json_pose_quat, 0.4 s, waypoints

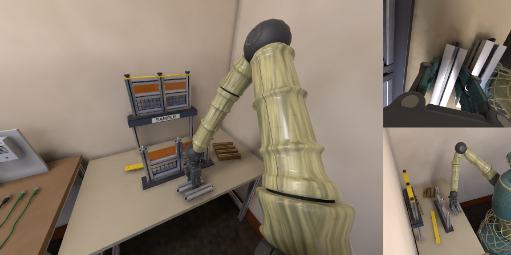R 534 -304 32, 0 0 -100, -99 12 0, 46. Base. Head -31 30. Camera 128 -47 679, 74 -44 -50, -51 -86 0
{"arm": {"position": [0.534, -0.304, 0.032], "rotation": [0.001, 0.664, -0.748, 0.001], "gripper": 0.046}, "base": [0.000, 0.000, 0.000], "head": [-0.540, 0.523]}

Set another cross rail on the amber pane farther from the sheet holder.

{"arm": {"position": [0.534, -0.303, 0.023], "rotation": [0.000, 0.664, -0.748, 0.001]}}
